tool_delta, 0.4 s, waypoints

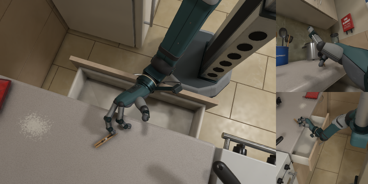R -44 526 21, -19 31 -93, -78 -62 -5, 0, tips 109 59 54, 20 33 103, 4 71 126. Camera 1445, 0 97 24, 100 0 0

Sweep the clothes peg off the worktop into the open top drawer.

R495496502500500500501t500500501i500500500m500501499
